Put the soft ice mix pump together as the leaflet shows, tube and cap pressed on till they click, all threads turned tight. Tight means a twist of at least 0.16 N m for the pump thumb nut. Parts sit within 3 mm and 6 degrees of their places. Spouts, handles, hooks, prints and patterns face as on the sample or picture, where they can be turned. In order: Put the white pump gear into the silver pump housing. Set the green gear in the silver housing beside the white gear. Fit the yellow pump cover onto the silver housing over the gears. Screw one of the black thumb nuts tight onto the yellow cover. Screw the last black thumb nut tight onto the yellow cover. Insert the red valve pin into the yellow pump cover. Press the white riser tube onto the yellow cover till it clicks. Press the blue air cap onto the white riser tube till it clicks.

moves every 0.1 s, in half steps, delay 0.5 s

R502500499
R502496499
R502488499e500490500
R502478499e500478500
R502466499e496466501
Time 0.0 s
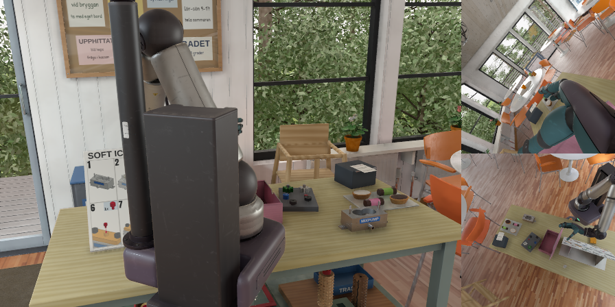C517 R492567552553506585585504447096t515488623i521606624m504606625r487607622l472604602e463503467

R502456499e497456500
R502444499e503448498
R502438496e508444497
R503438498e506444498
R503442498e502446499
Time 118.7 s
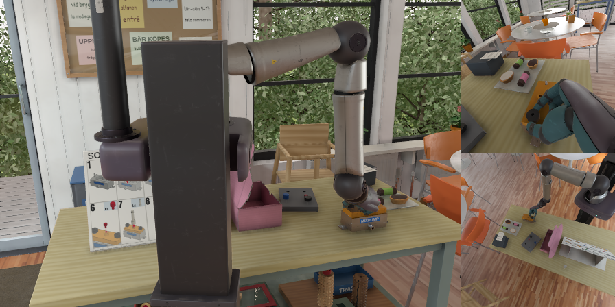C517 R589632536481571568596500527014t516526625i516565626m507545563r490543555l478542550e566510492

Rm500500503r500500502
Rm500500502r500500502
Rr500500502l500500502
Rr500500502
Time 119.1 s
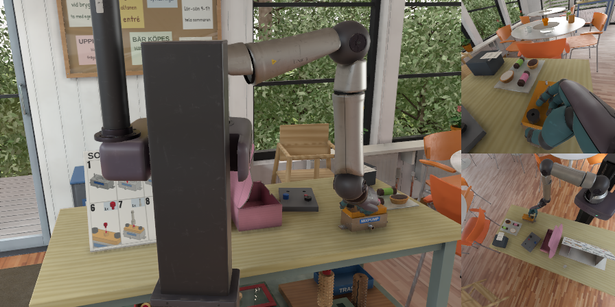C517 R589632537481571568596500527028t515517624i515576626m507544569r490541562l478540555e566510492

hold
Rl501500501
R497498500496500498500l501499501
R498496501489500496500
R497494502479500493500
R497492505471500492500
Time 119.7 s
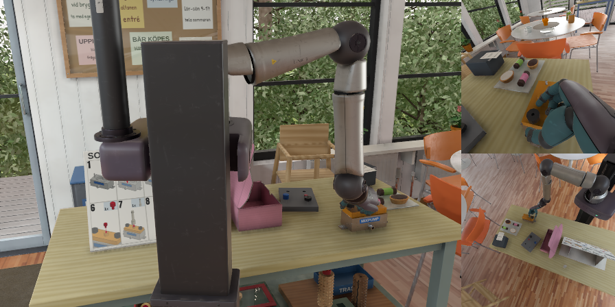C517 R589632537481571568596500527027t515518624i515576626m506544574r490541566l478540559e566510492

R495492507463500491500
R496492508458500490500
R495494509457500488500
R496494508457500488500
R493494508456500486500
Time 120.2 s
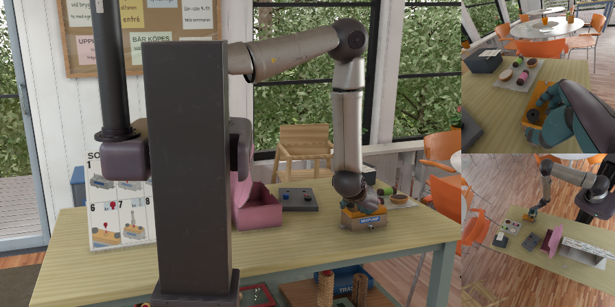C517 R589632537482573565596500527027t515518624i515576626m506544574r490541566l479539560e565508495

R493492508456500486500
R493492508457500488500
R495494507458500490500
R495494507464500490500
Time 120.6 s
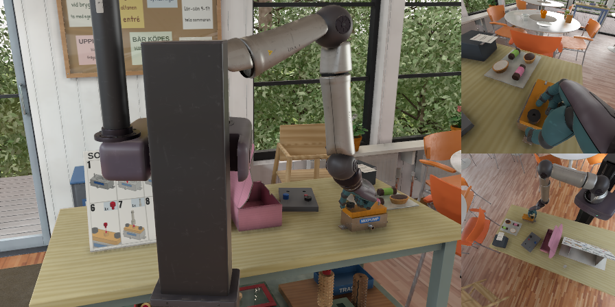C517 R589631537487588545596500527027t515518624i515576626m506544574r490541566l479539560e558500507

R497496505471500492500
R498496504479500493500
hold
hold
